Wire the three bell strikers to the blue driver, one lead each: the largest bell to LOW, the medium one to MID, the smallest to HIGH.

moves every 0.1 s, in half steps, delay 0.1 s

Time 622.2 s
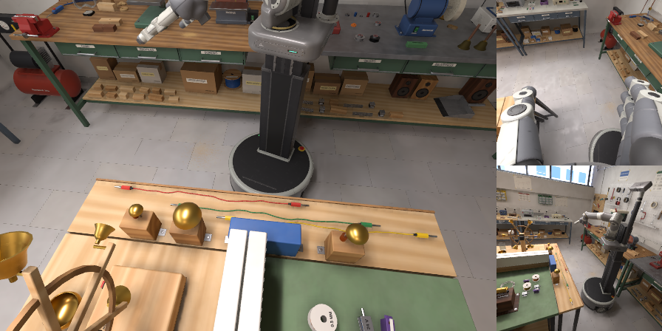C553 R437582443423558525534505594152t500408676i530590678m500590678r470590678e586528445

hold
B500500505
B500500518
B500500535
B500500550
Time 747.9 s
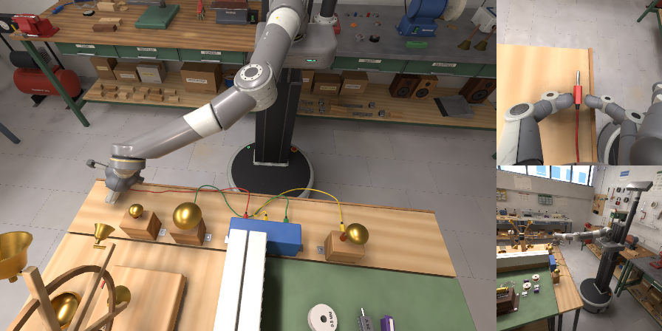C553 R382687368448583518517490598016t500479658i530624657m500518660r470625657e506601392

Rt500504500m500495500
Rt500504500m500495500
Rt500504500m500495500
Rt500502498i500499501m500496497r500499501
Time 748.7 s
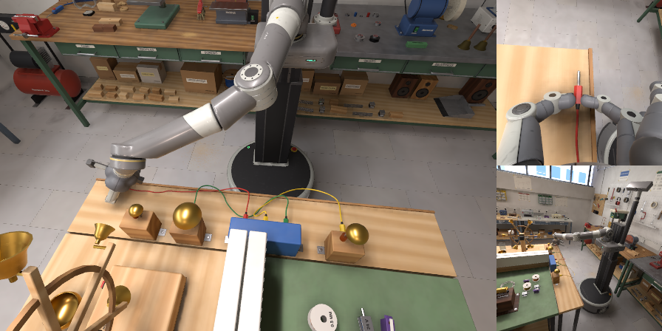C553 R382687368448583518517490598007t500482658i530620660m500512660r470621660e506601392

Ri500492506m500482490r500492506
R500504500i500492505m500483491r500492506
Ri500492505r500492505
R500506500i500492505m500484492r500494504
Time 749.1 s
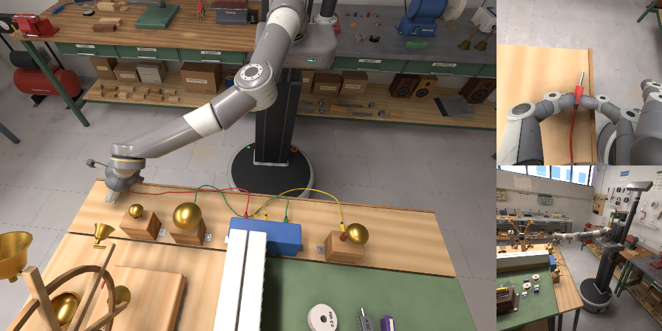C553 R382687368448583518517490598006t500482659i530611667m500511658r470612667e506601392

Ri500492505
Ri500492504r500496502
Ri500492504r500497501
hold
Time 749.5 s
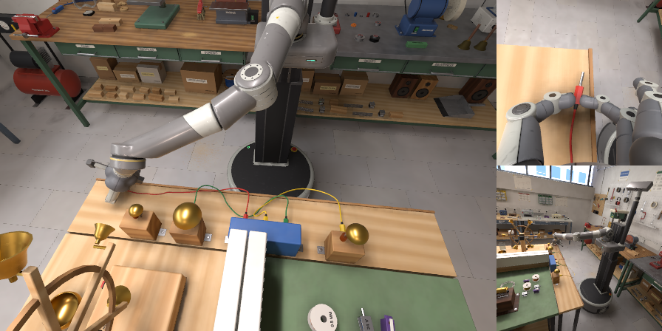C553 R382687368448583518517490598006t500482659i530601673m500511658r470605672e506601392

Ri500496502r500496502
R500502500r500494503
R506484499500498500500e515496496
R511464498500492500500
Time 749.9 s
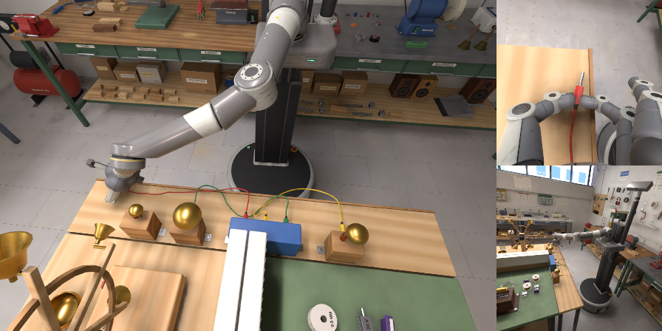C553 R382687368448583518517490598006t500482659i530595676m500511658r470600674e506601392

R522456495500476500500t500511493i500499501m500489496r500496501
R531464497498462499500t500509493m500492497
R534476496498456499500t500508494m500493497r500497501
R534484496500454500500t500508494m500490494
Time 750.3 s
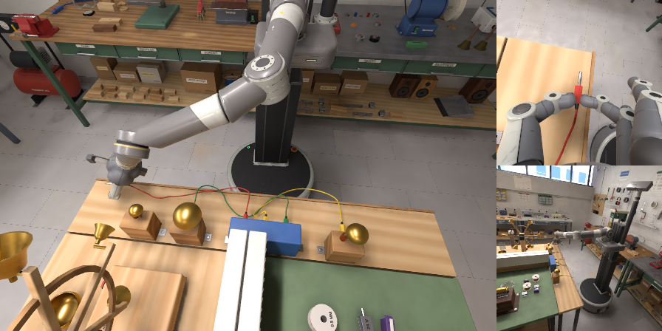C553 R387679367446584508500490600006t500482658i530594677m500512661r470594676e514591388

R529490495500456500500t500508495m500487492r500501500
R526492498500460500500t500509495i500500499m500484491r500501500e490416508
R523494498500464500500t500510494m500483489e480426513
R523498498500466500500t500511494m500481488e478438514
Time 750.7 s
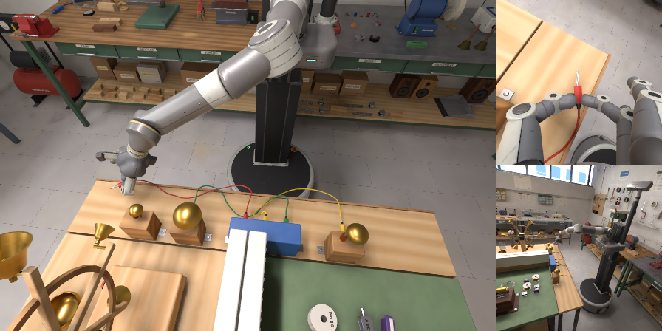C553 R394677366446583487464491593006t500483657i530593677m500513661r470595676e515567389

R521498497498466499500e489464509
R524496497499460497500t500512494m500479487e503498499
R526496493499454497500e499494502
R528496494500454500500e486482507
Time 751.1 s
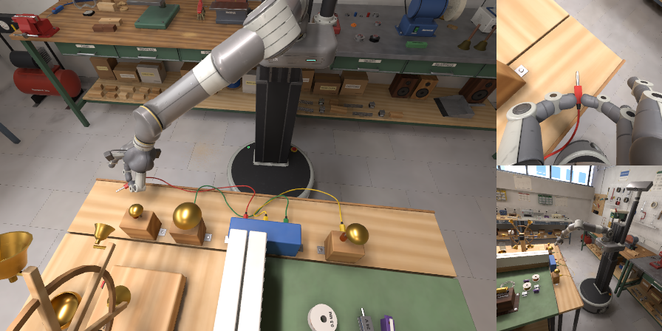C553 R399676365451584475443492582006t500483657i530594676m500513662r470595676e514563390

R524494497499454502500
R527496496498452499500
R529498495499452497500
R529498495499452497500
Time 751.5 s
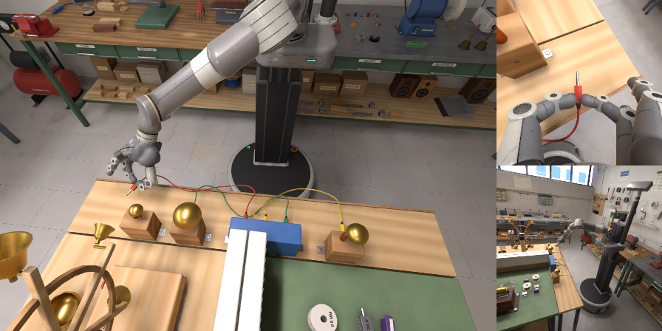C553 R405675363463583459418492557006t500483658i530594676m500512662r470595676e511560391

R532496492499452497500
R533496490499452497500
R532496488499452497500
R534496482499456497500e475498510
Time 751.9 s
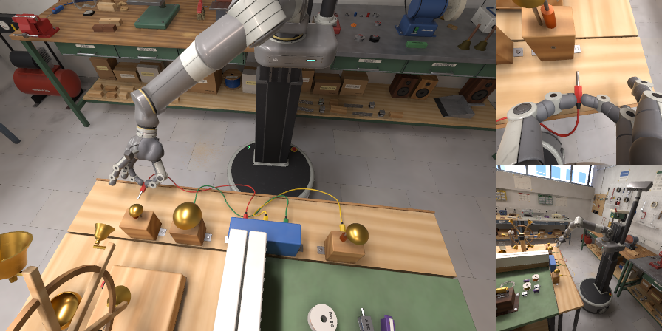C553 R412674361481583448403493524006t500483658i530594676m500512662r470595676e504557394

R532498478501462498500m500479485
R523498469500474500500
R509498468500488500500
R503500478t500509495i500500501m500482488r500499500
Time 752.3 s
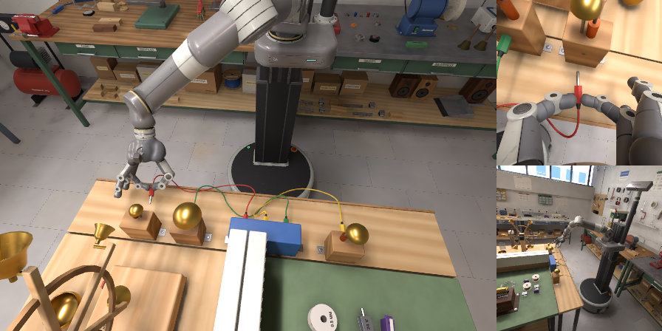C553 R419674355497583445400493495006t500483658i530594676m500512662r470595676e501557395

R501500491t500505497i500499501m500488492
R501500498498500499500
Rt500505497i500499500
Rm500489493
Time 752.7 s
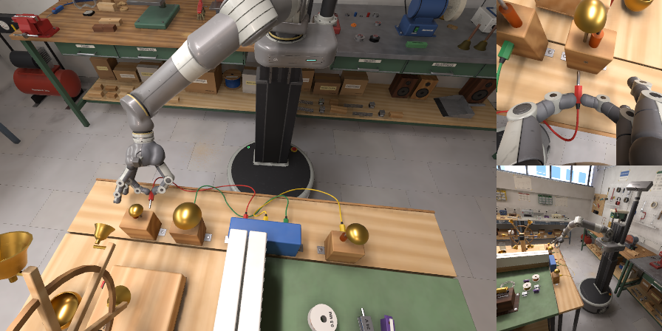C553 R420674353498583445400493494006t500483658i530593677m500512661r470594676e501557395

hold
R500498500500508500500
R500500500502518501500
R501500498502524501500
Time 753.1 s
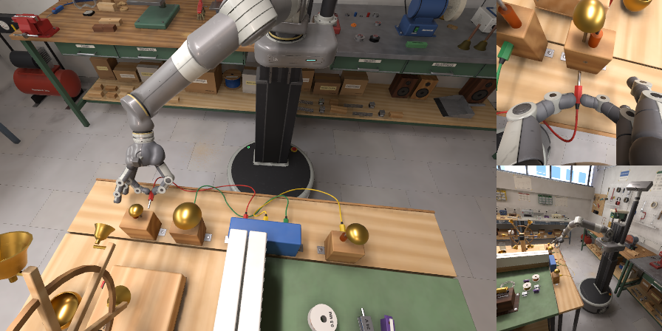C553 R419674353495583445400494499006t500482659i530593677m500512661r470594676e503557394

R503500495503524499500t500507496i500501500m500488493r500501500
R499500497501516498500t500509495m500486491
R498500499500506500500t500510495m500484490
Rt500507496i500499500m500488493r500499500
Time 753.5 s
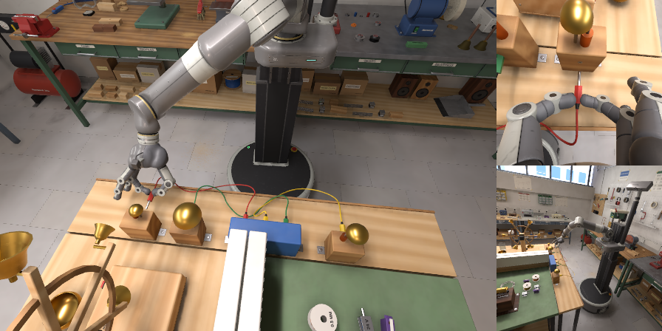C553 R419674352488584447401494513006t500482659i530594676m500512661r470595676e507557393

Rt500506497m500490494
hold
R501498496500498500500i500501500
R500498493499496502500
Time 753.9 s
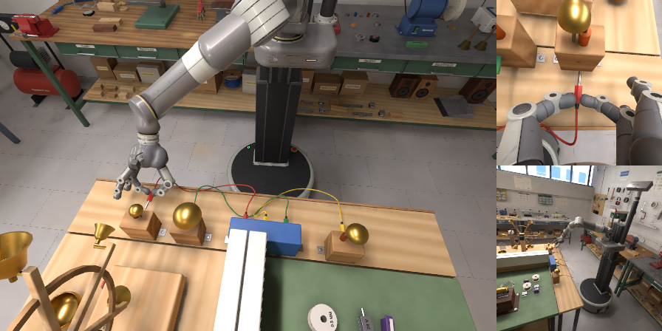C553 R419674353488584447401494513006t500482659i530593677m500511660r470593676e507557393

R499500490499496502500
R499500490500496500500
R498498489500496500500
R499498490
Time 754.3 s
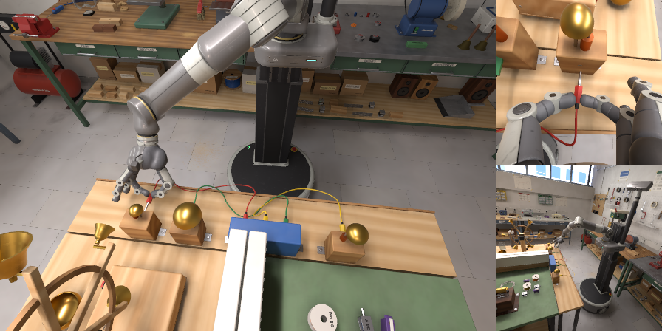C553 R419674350489584446401493510006t500482659i530594677m500511660r470593676e507557393

R499500490
R498500489
R498500489
R499500490e502508497
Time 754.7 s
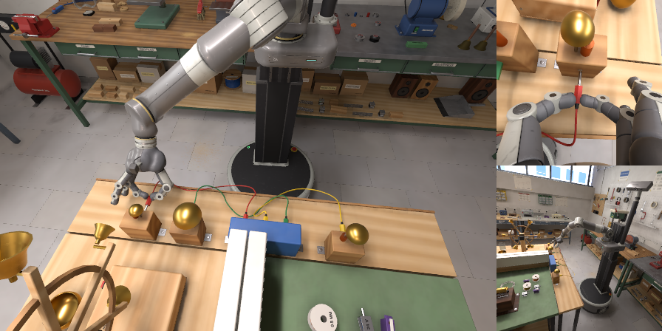C553 R419674348489584446401493509006t500482659i530594677m500511660r470593676e506558393

R501500488e502510497
R498500489e501506498
R499502494e498506499
R499504497
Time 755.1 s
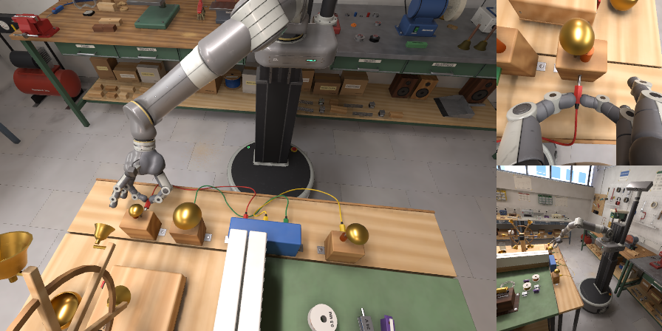C553 R419674346489584446401493509006t500482659i530594677m500511660r470593676e507560393

R501506498
R500506500
R500504500t500507496m500491495r500501500
Rt500508495m500490495
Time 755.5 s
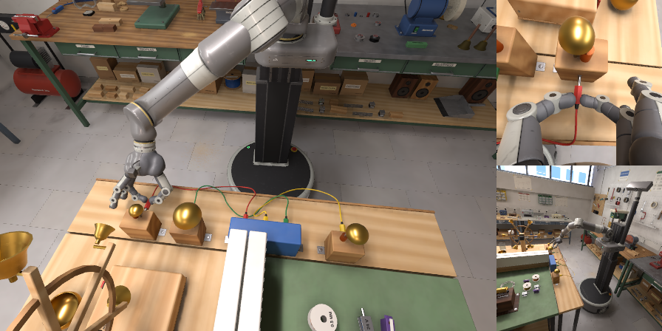C553 R419675345489584446401493509006t500482659i530594677m500511660r470594676e507560392

Rt500509495m500488494
Rt500510494m500486493
Rt500509494m500488493
R500508500t500504498m500495498
R500514500t500499500m500501500
R500518500t500498500m500502500
R498520499t500497500m500502500
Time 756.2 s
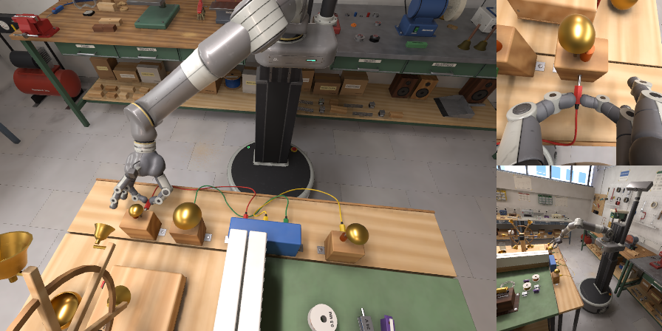C553 R419676345489583446401493509007t500482659i530594677m500512660r470595676e506561392

R497516501
R499508502
R500504500
hold
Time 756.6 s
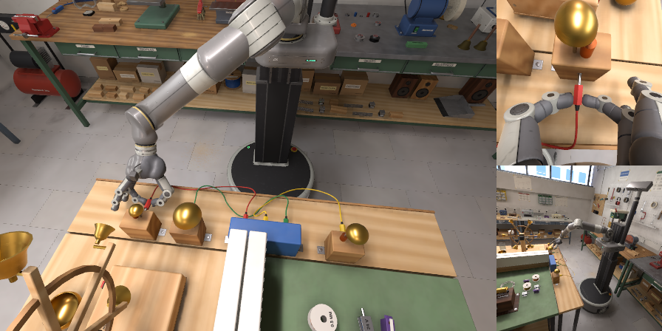C553 R418678345489584446401493509012t500479659i530594677m500514660r470595676e506563392

R500500500
hold
Rt500504499i500522487m500498499r500523486
Rt500508496i500526484m500492495r500525485
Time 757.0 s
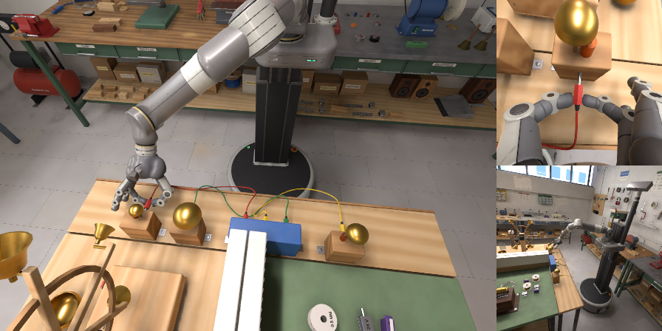C553 R418678345489584446401493509012t500479659i530599674m500514660r470600674e506563392

Rt500511495i500514492m500487493r500513492
Rt500510495i500495503m500485492r500494504
Ri500492505r500492505
R501496498i500492505r500492505
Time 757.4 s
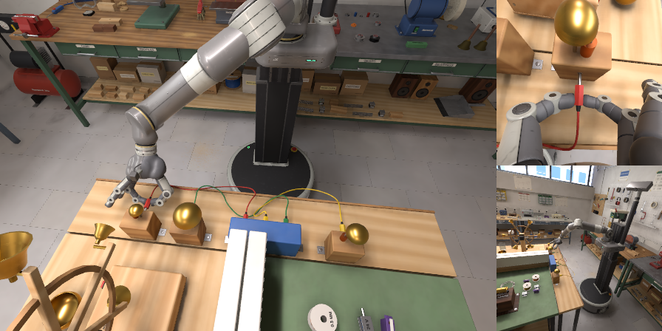C553 R418678345489584446401493509008t500482658i530610668m500514659r470610668e506563392

R499494497i500492505r500492505
R499494494501500510500i500492505r500492505
R499498490502500523500i500492504r500491504
R502498487501500510500t500510495m500483490r500494503
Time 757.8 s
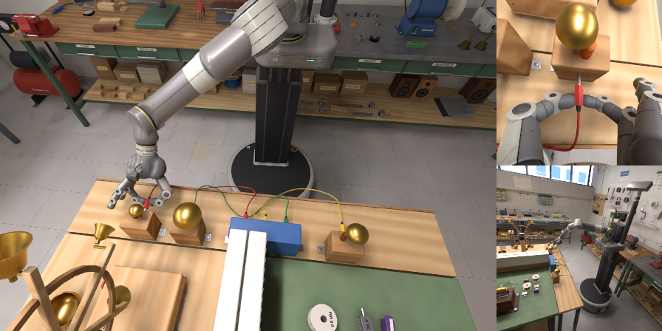C553 R418678345485583447401488509008t500482658i530601673m500514660r470601673e507562392

R500498486499500487500t500512494i500496502m500480488r500495502
R497500483500500493500t500513492i500497501m500477485
R497500486503500514500t500515491m500474483
R502496482500500507500t500517490m500473481
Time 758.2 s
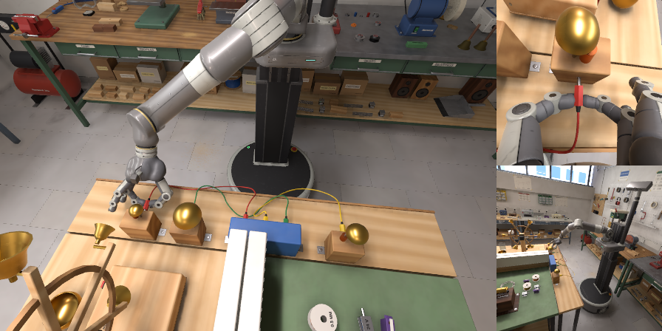C553 R418678343482583447402485509007t500483657i530595676m500513659r470595676e510563391

R500498481497500486500t500518490m500472481
R494500479497498493500
R498498477500498514500
R499496473500500507500
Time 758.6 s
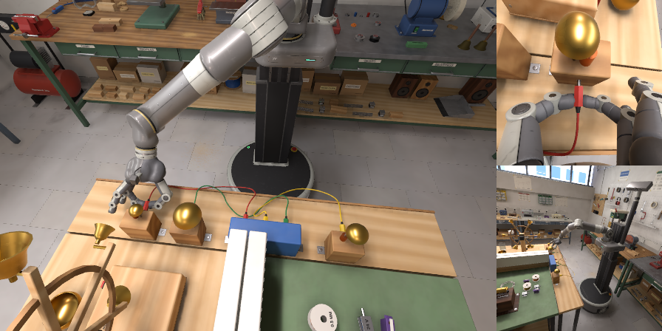C553 R418678342482583447402484509006t500483656i530595676m500513658r470595676e510563391

R498498470498500484500
R496498473498500492500
R498496477502500516500
R498496477502498518500
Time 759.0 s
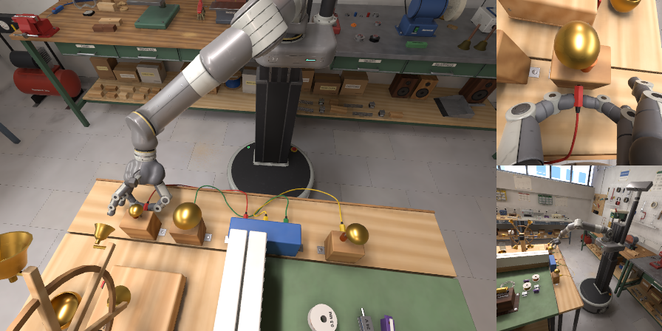C553 R418678340484583447401487509006t500482656i530595676m500512658r470595676e507563392

hold
R498496482499500502500
hold
hold
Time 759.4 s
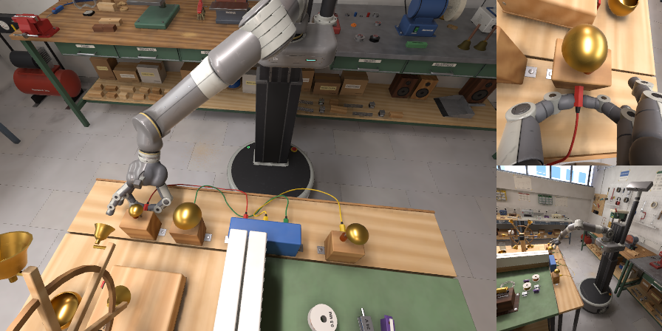C553 R417678340479582448402480509006t500482656i530595676m500512658r470595676e511564390

hold
R499496487t500516491m500476485
R499496490t500507497m500489495
R500496493t500499500m500499500
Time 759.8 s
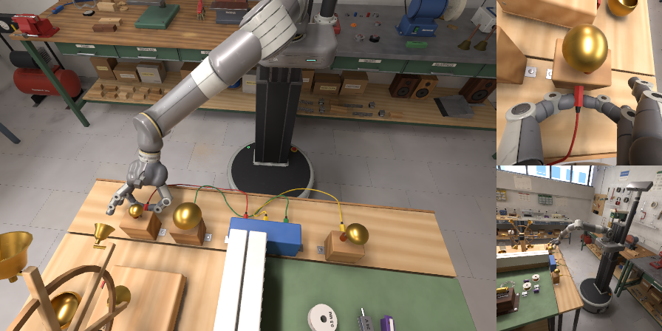C553 R417678340478582447402480509007t500482656i530595676m500512658r470595676e511563390

R501494496t500498500m500501500
R502492494t500497500m500502500
R503488499t500497499m500503499
R506474516t500489500i500512494m500512500r500512494
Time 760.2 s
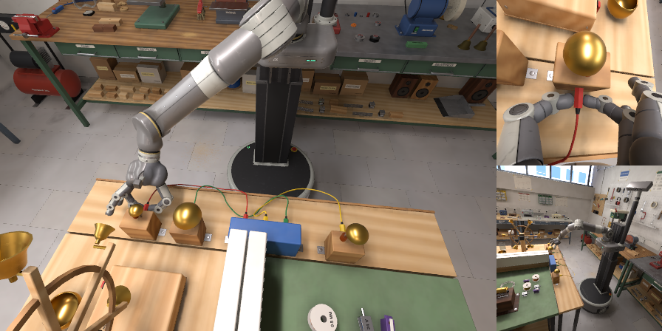C553 R418677339479582447402480509013t500479657i530595676m500515659r470595676e512563390

R510460535499500497500t500483503i500517491m500522501r500520489e511464505
R510444557497500493500t500482511i500517490m500525513r500520488
R511436574496500488500t500485512i500516489m500517512r500516489
R507432584495502482500i500513490m500508509r500511491
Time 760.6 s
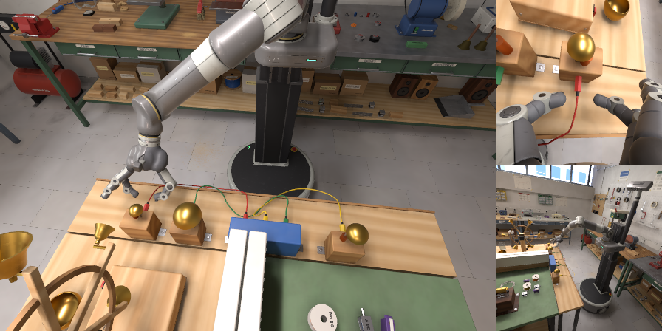C553 R420665351482582446402485510057t500460665i530614665m500541669r470616664e513550394

R505434587495502482500i500510492r500508494
R505440583497500483500t500498502
R506446571498500484500
R504456555499500487500e483462529
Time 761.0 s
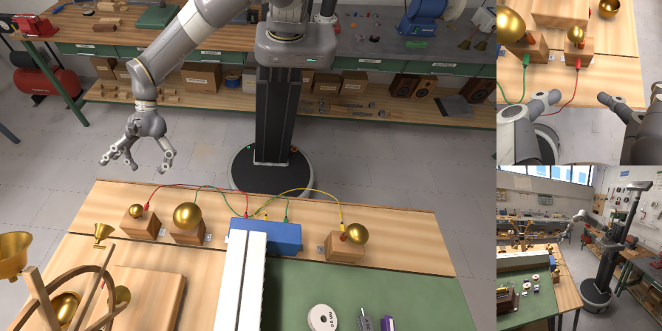C553 R421651368491582443401497511064t500455671i530624658m500543672r470624657e507535402

R503470543498500492500i500501499
R502484523
hold
hold
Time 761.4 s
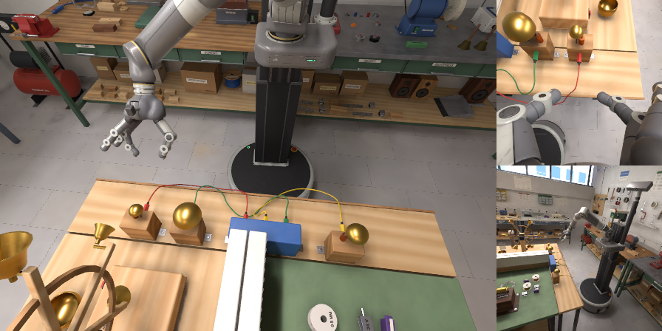C553 R422647374493581442401500512064t500456670i530624657m500543672r470624657e506532405

hold
hold
hold
R500500500
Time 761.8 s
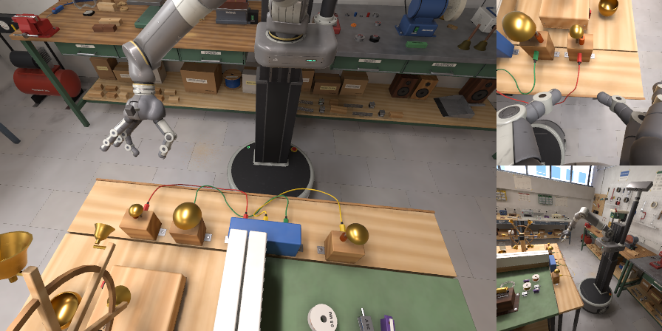C553 R422647374494582443401500511064t500456670i530625657m500543672r470624657e505532405

hold
hold
hold
hold
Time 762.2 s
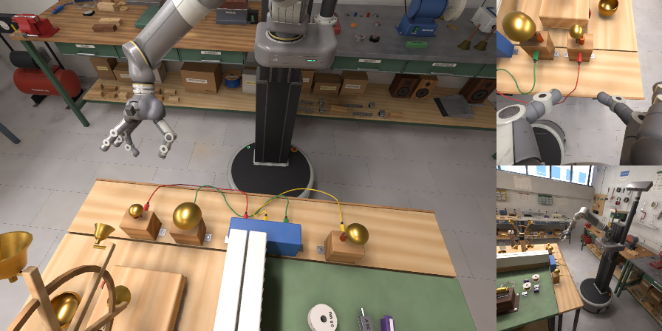C553 R422647374494582443401500511064t500456670i530625657m500543672r470624657e505532405

done
